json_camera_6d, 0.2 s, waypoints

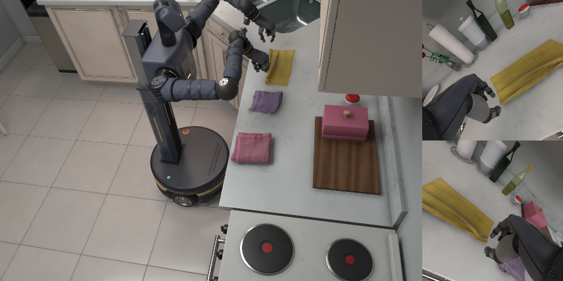R 249 -348 1827, 15 64 75, 97 7 -25, 12, tips 15 28 125, 15 66 126, 7 44 74, -10 40 66, -22 39 60. L 301 -534 1972, 15 63 76, -97 -6 25, 12, tips 15 -28 124, 15 -66 126, 6 -43 74, -10 -41 66, -21 -39 60. Base. Camera 2196, -11 -63 -77
{"right": {"position": [0.249, -0.348, 1.827], "rotation": [0.212, -0.766, 0.607, 0.965, 0.068, -0.252], "gripper": 0.012, "thumb": [0.015, 0.028, 0.125], "index": [0.015, 0.066, 0.126], "middle": [0.007, 0.044, 0.074], "ring": [-0.010, 0.040, 0.066], "little": [-0.022, 0.039, 0.060]}, "left": {"position": [0.301, -0.534, 1.972], "rotation": [-0.208, 0.770, -0.603, -0.966, -0.064, 0.251], "gripper": 0.012, "thumb": [0.015, -0.028, 0.124], "index": [0.015, -0.066, 0.126], "middle": [0.006, -0.043, 0.074], "ring": [-0.010, -0.041, 0.066], "little": [-0.021, -0.039, 0.060]}, "base": [0.000, 0.000, 0.000]}

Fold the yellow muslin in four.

{"right": {"position": [0.251, -0.352, 1.822], "rotation": [0.213, -0.767, 0.606, 0.966, 0.072, -0.248], "gripper": 0.012, "thumb": [0.015, 0.027, 0.125], "index": [0.015, 0.066, 0.126], "middle": [0.007, 0.044, 0.074], "ring": [-0.010, 0.040, 0.066], "little": [-0.021, 0.039, 0.060]}, "left": {"position": [0.302, -0.538, 1.967], "rotation": [-0.208, 0.767, -0.606, -0.967, -0.068, 0.246], "gripper": 0.012, "thumb": [0.015, -0.028, 0.125], "index": [0.015, -0.066, 0.126], "middle": [0.006, -0.043, 0.074], "ring": [-0.010, -0.041, 0.066], "little": [-0.022, -0.039, 0.059]}, "base": [0.000, 0.000, 0.000]}
